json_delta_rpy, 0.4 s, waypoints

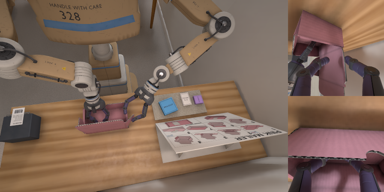R 427 -38 20, 43 -1 -91, 1 100 0, 22, tips 0 -20 147, 0 19 147. L 445 113 111, 51 -64 -58, 78 62 0, 33, tips 0 27 147, 0 -23 147. Base. Camera 618 104 754, -37 13 -92, 16 98 7

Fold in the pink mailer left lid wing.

{"right": {"position": {"x": -3.9, "y": -0.2, "z": -13.6}, "rotation": {"roll": 0.2, "pitch": 1.2, "yaw": 0.5}, "grip": 0.00, "thumb": {"thumb_x": 0.0, "thumb_y": 9.7, "thumb_z": -3.0}, "index": {"index_x": 0.0, "index_y": -6.9, "index_z": -1.0}}, "left": {"position": {"x": -13.9, "y": -40.8, "z": 2.7}, "rotation": {"roll": 0.0, "pitch": 0.2, "yaw": 8.7}, "grip": 0.22, "thumb": {"thumb_x": 0.0, "thumb_y": -6.5, "thumb_z": -2.1}, "index": {"index_x": 0.0, "index_y": -0.3, "index_z": 0.1}}, "base": {"forward": 0.0, "left": -0.1, "turn_left": 0.0}}
